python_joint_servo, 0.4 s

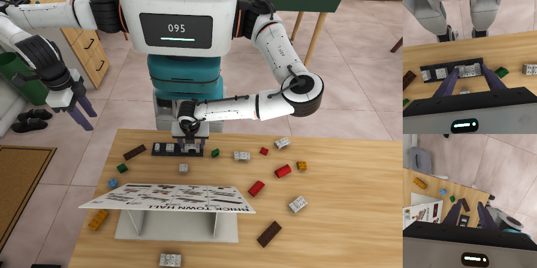R joints 100 77 -93 133 -84 93 -43, 319 -298 217, 0 0 -100, -99 -17 0, 48. L joints 87 19 -115 114 86 -66 -82, 287 45 45, -16 -1 -99, -6 100 0, 73. Torso joints 358. Base. Camera 697 110 741, -56 -4 -83, -8 100 1
right.servo_j([1.747, 1.340, -1.626, 2.328, -1.458, 1.625, -0.753])
right.gripper.move(0.048)
left.servo_j([1.519, 0.327, -2.006, 1.986, 1.498, -1.154, -1.433])
left.gripper.move(0.073)
torso.move(0.358)
base.move(0.000, 0.000, 0.000)

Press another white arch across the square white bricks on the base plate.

right.servo_j([1.746, 1.340, -1.627, 2.328, -1.458, 1.625, -0.752])
left.servo_j([1.596, 0.454, -1.972, 2.110, 1.527, -1.189, -1.288])
